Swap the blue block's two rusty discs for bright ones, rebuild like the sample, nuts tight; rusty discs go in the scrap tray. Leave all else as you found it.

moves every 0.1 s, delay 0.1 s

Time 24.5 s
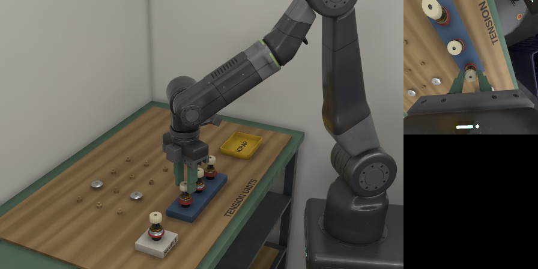C527 R494673523499600500550500414032e565554519

R501500500500559500500
R500500500500559499500
R500499500500559499500
R501499500500559500500
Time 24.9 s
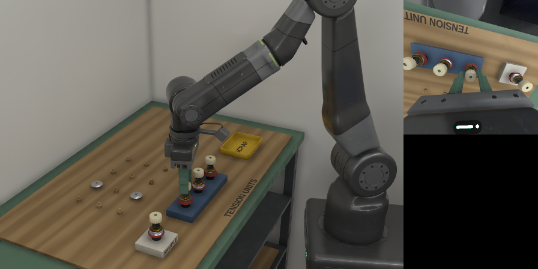C527 R494673523500600500475500403032e565554519

R501499500500559500500
R501500500500559500500
R501500500500559500500
R501499500500559500500
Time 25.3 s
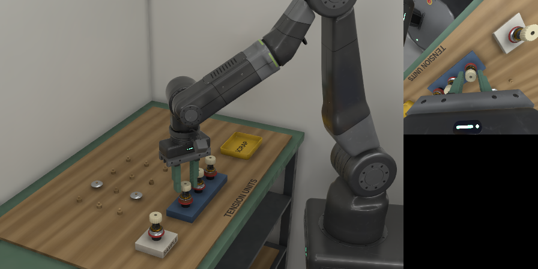C527 R494673523500600500405500470032e565554519

R501499501500559500500
R500500501500557500500
R500500500500550500500
R501499500500539500481
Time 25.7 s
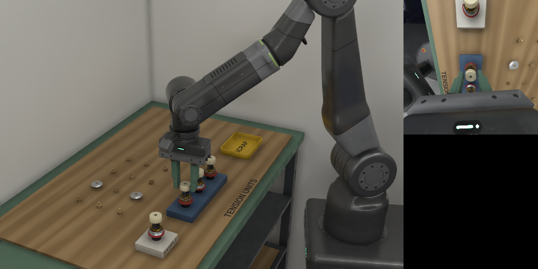C527 R494673523500600500410500544032e565554519

R501499500500513500500
R501499500500485501500
R501500500500461501500
R501500500500447500500
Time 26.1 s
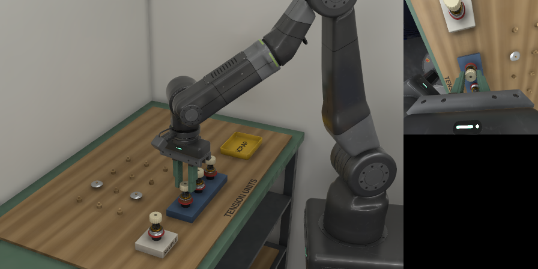C527 R494673523499600500408500538025e565554519

R501500500500442500500
R501500500500442500500
R501500500500441500500
R501500500500441500500
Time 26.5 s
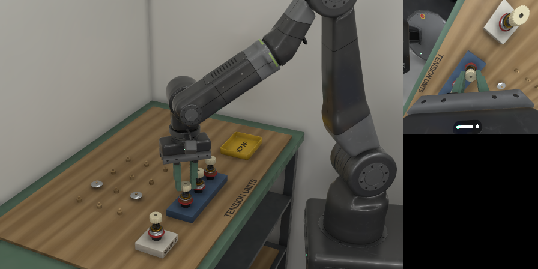C527 R494673523500600500407500463025e565554519

R501500500500441500500
R501500500500441501500
R501500500500441501500
R501500500500441500500
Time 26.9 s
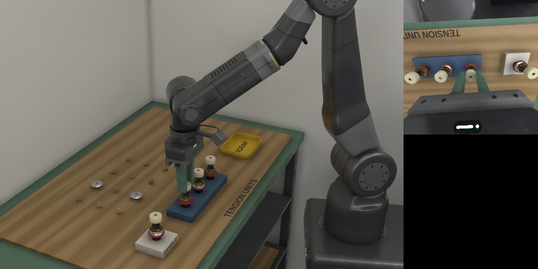C527 R494673523499600500471500404025e565554519

R501500500500441500500
R501500500500441500500
R501500500500441500500
R501500500500441500500
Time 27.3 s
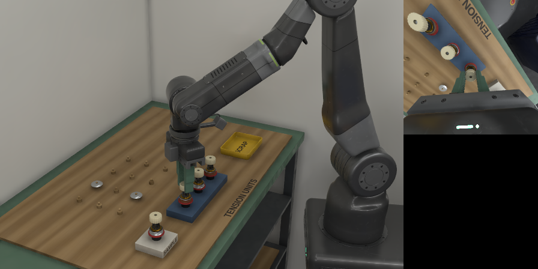C527 R494673523500600500556500417025e565554519

R501500500500441500500
R501500500500441500500
R501500500500441501500
R501500500500441501500
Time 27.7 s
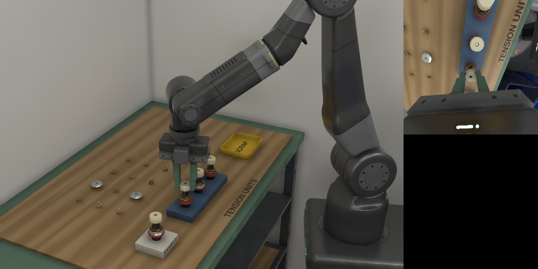C527 R494673523500600500600500504025e565554519

R501500500500441500500
R501500500500441500500
R501500500500441500500
R501500500500443500500
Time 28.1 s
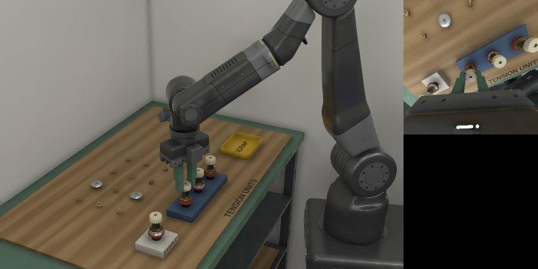C527 R494673523500600500568500573025e565554519

R501500500500450500500
R501500500500459500500
R501500500500476500500
hold
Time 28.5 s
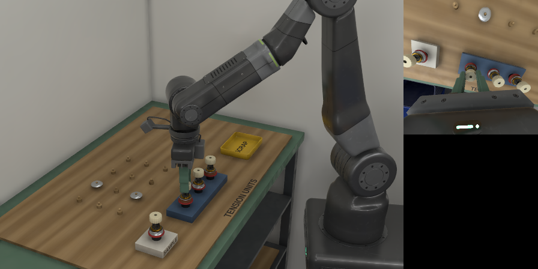C527 R494673523500600500506500600025e565554519

hold
hold
R501500500500511500510
R501500500500524500507
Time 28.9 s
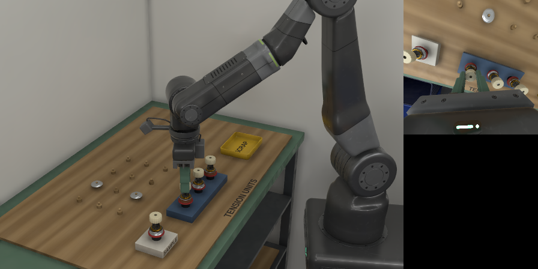C527 R494673523500600500506500600025e565554519

R501500500500540500500
R501499500500553500500
R501499500500558500500
R500499500500558500500
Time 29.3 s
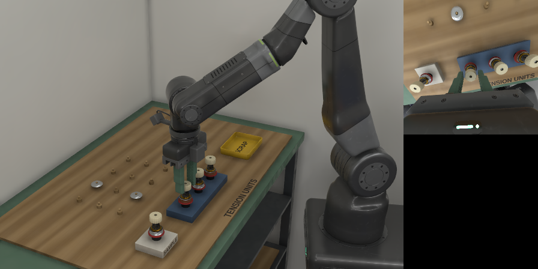C527 R494673523500600500566500575032e565554519

R500500500500559500500
R501500501500559500500
R501499501500559500500
R501499500500559500500
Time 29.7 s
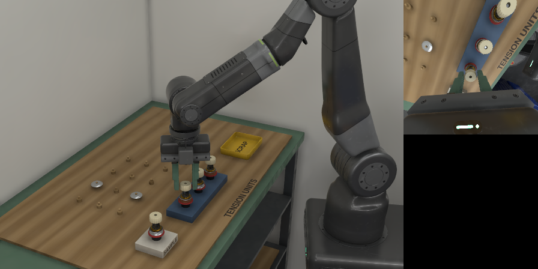C527 R494673523500600500599500485032e565554519

R500500500500559500500
R500500500500559500500
R501499500500559500500
R501499500500558500500
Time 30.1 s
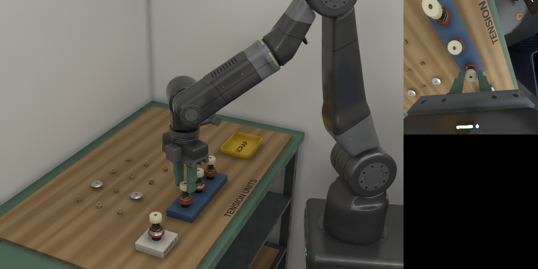C527 R494673523500600500559500419032e565554519

R501500500500558500500
R501500500500559500500
R501500500499559500500
R501499500499559500500
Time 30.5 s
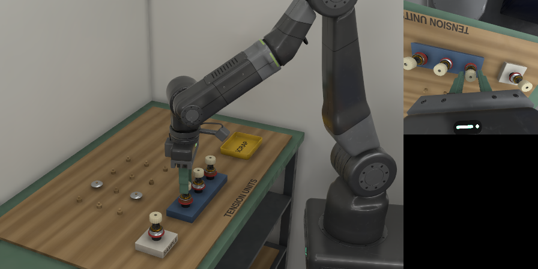C527 R494673523499600500475500403032e565554519

R500499501500559500500
R500499500500559500500
R501500500500559500500
R501500500500559500500
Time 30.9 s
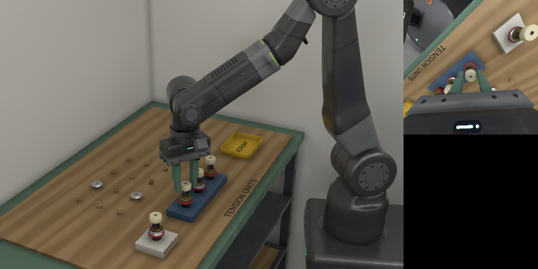C527 R494673523499600500405500470032e565554519

R501500500499559500500
R501499500499557500500
R501499501500550500500
R500500500500539500481
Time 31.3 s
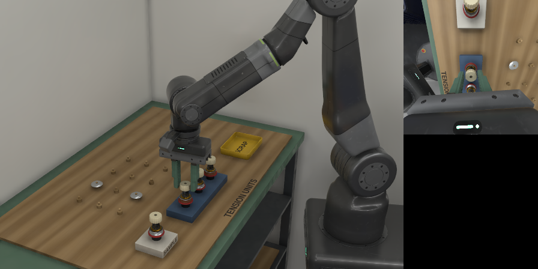C527 R494673523500600500414500551032e565554519

R500500500500513500500
R501499500500485500500
R501499500500461500500
R501499500500447500500
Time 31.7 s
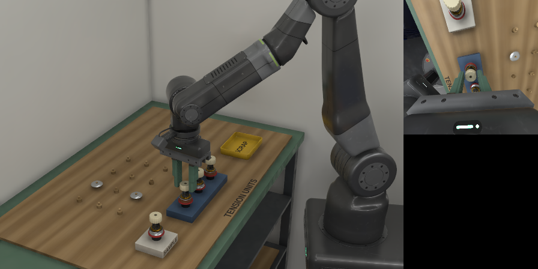C527 R494673523500600500412500547025e565554519

R501500500500442500500
R501500500500442500500
R501500500500442500500
R501500500500441500500
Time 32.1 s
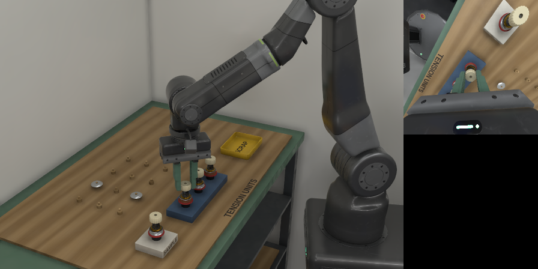C527 R494673523500600500407500463025e565554519

R501500500500441501500
R501500500500441501500
R501500500500441500500
R501500500500441500500
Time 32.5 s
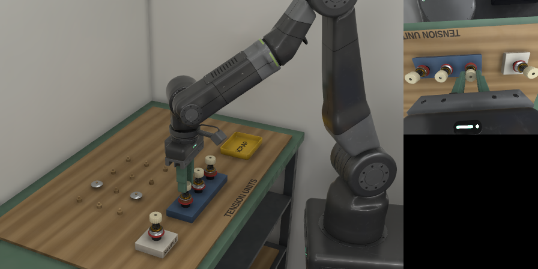C527 R494673523500600500471500404025e565554519

R501500500500441500500
R501500500500441500500
R501500500500441500500
R501500500500441500500
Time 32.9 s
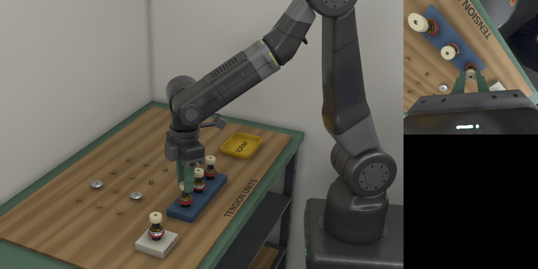C527 R494673523500600500556500417025e565554519

R501500500500441500500
R501500500500441500500
R501500500500441500500
R501500500500441500500
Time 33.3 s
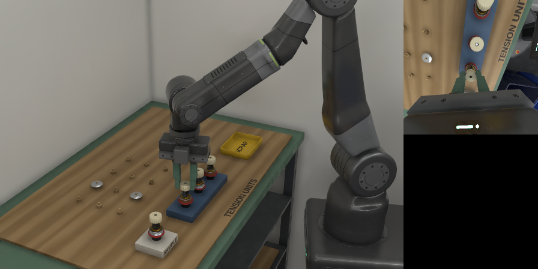C527 R494672523500600500600500492025e565554519

R501500500500441500500
R501500500499441500500
R501500500499441500500
R501500500500443501500
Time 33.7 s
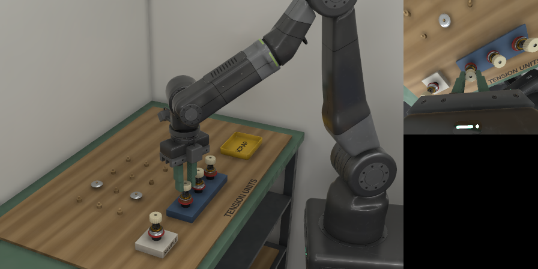C527 R494672523500600500560500580025e565554519

R501500500500449501500
R501500500500459500500
R501500500500477500500
R501500500500492500500
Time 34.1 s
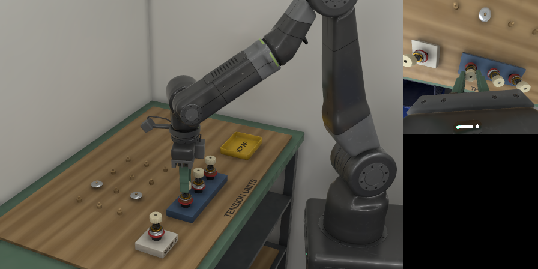C527 R494672523500600500506500600025e565554519

hold
hold
R501500500500512500510
R501500500500525500507
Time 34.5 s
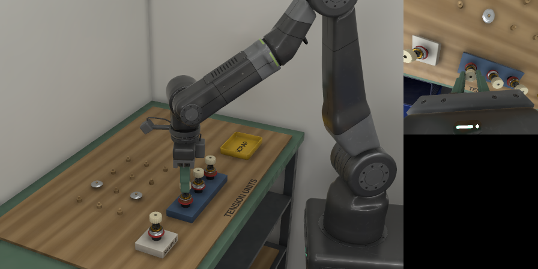C527 R494672523500600500510500599025e565554519

R501500500500540500500
R501500500500552500500
R500499500500557500500
R500499500500559500500
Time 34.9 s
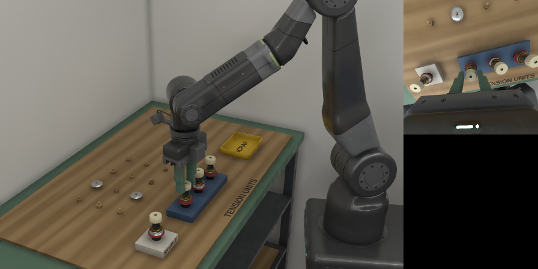C527 R494673523500600500565500576032e565554519

R501499500500559500500
R501500500500559500500
R501500501500559500500
R501500501500559500500
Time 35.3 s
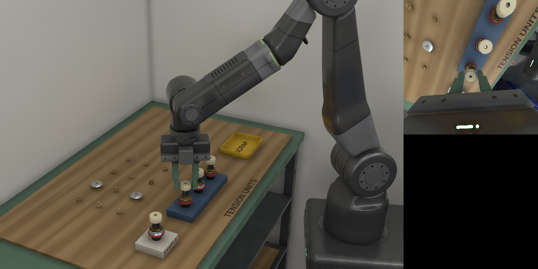C527 R494673523500600500600500496032e565554519

R501499500500559500500
R500499500500559500500
R500499500500559500500
R501500500499559500500
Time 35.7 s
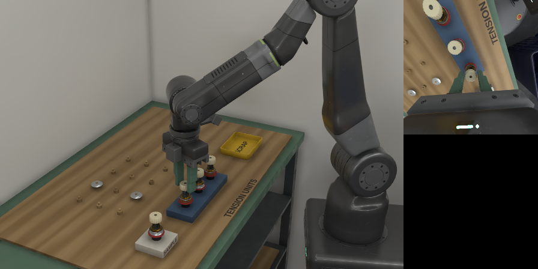C527 R494672523500600500559500419032e565554519

R501500500499558500500
R501499500500558500500
R501499500500559500500
R501500500500559500500
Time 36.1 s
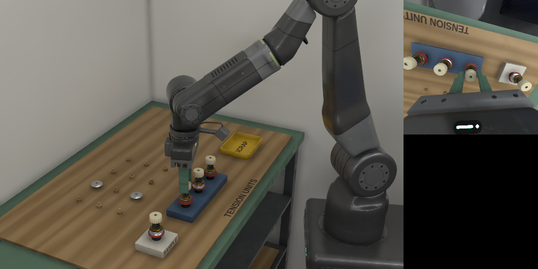C527 R494672523499600500475500403032e565554519

R500500501500559500500
R500500500500559500500
R501499500500559500500
R501499500499559500500
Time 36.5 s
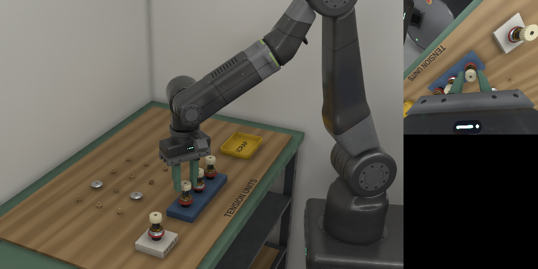C527 R494673523500600500409500460032e565554519

R501499500499559500500
R501500500500557500500
R501500500500550500500
R501500500500539500481
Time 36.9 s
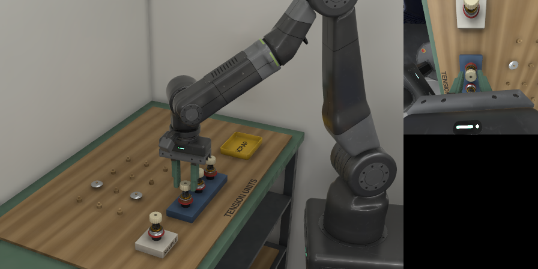C527 R494673523500600500414500551032e565554519

R500499501500513500500
R500499501500485500500
R501499500500462500500
R501500500500447500500
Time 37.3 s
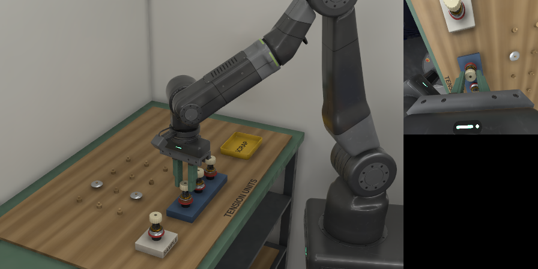C527 R494672523500600500408500539025e565554519

R501500500500442500500
R501500500500441500500
R501500500500441500500
R501500500500441501500
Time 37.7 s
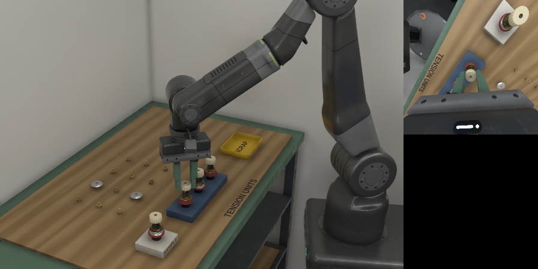C527 R494672523500600500412500453025e565554519

R501500500500441501500
R501500500500441500500
R501500500500441500500
R501500500500441500500
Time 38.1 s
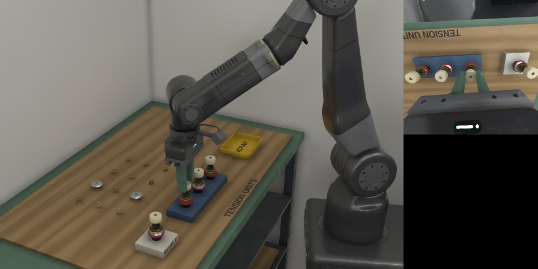C527 R494672523500600500482500402025e565554519

R501500500500441500500
R501500500500441500500
R501500500500441500500
R501500500500441500500
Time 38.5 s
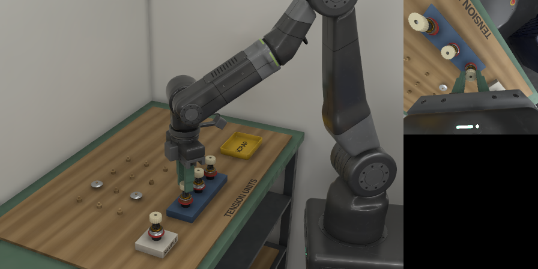C527 R494672523500600500557500418025e565554519

R501500500500441500500
R501500500500441500500
R501500500500442500500
R501500500500441500500
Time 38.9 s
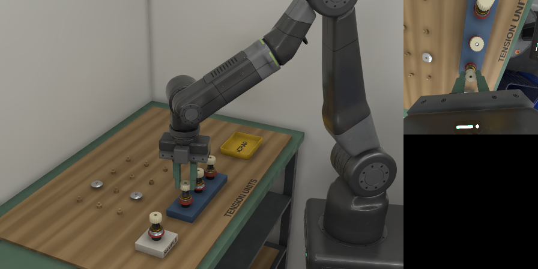C527 R494672523500600500600500493025e565554519

R501500500500441500500
R501500500500441500500
R501500500500441500500
R501500500500443500500
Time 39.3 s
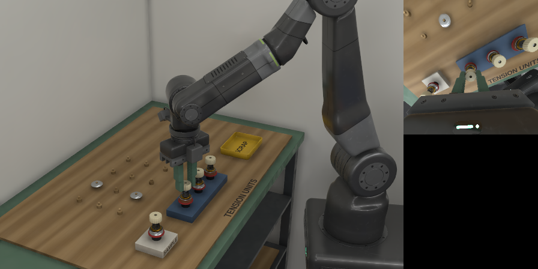C527 R494672523500600500568500573025e565554519

R501500500500449500500
R501500500499459500500
R501500500499477500500
R501500500500492500500
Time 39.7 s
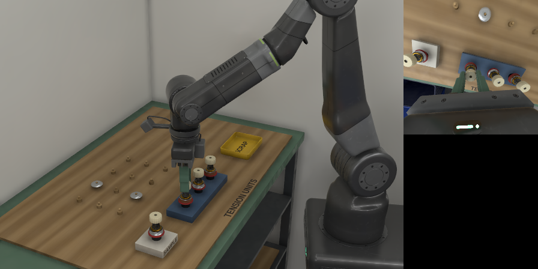C527 R494672523500600500506500600025e565554519

hold
hold
R501500500500512500510
R501500500500525500507
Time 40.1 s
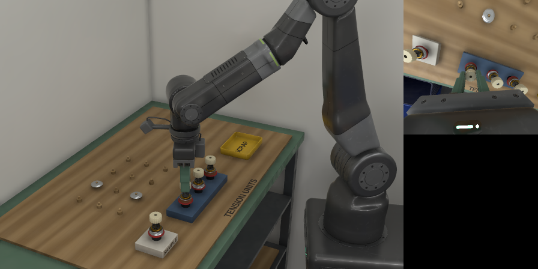C527 R494672523500600500510500599025e565554519

R501500500500540500500
R501500500500552500500
R500499500500557500500
R500499500500559500500
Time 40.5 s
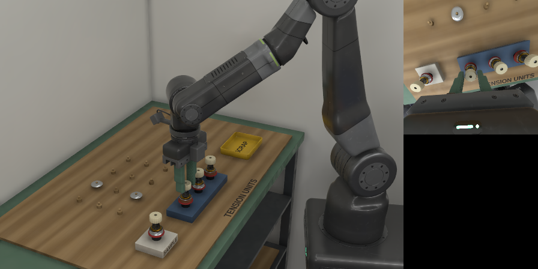C527 R494672523500600500565500576032e565554519

R501499500500559500500
R501500500500559500500
R501500501500559500500
R500500501500559500500
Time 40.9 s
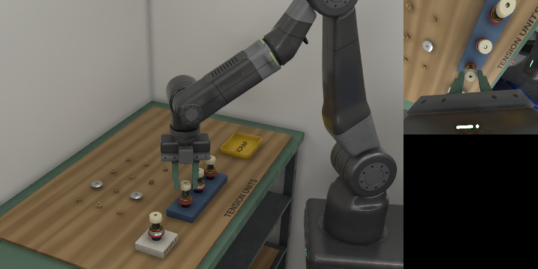C527 R494672523500600500600500496032e565554519

R500499500500559500500
R501499500500559500500
R501499500500559500500
R501500500500558500500
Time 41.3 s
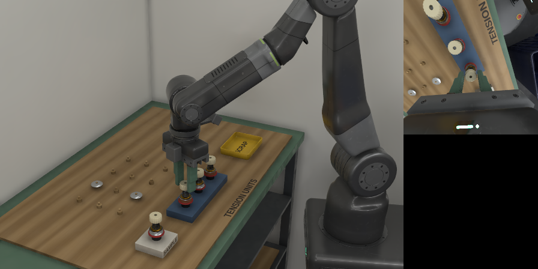C527 R494672523500600500559500419032e565554519

R501500500500558500500
R501500500499559500500
R500499500499559500500
R500499500500559500500
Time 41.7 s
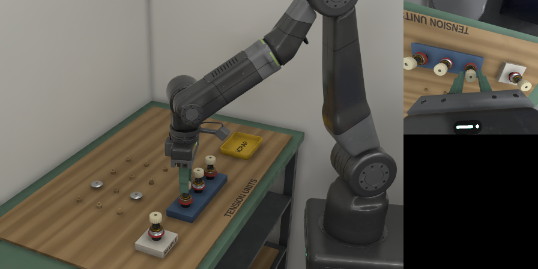C527 R494672523499600500475500403032e565554519

R501500500500559500500
R501500500500559500500
R501499501500559500500
R501499500500559500500
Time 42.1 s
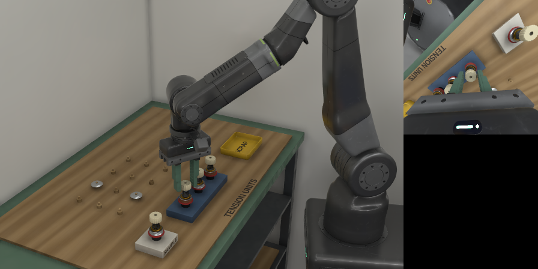C527 R494672523500600500409500460032e565554519

R501500500499559500500
R500500500499557500500
R500499501500550500500
R501499500500539500481
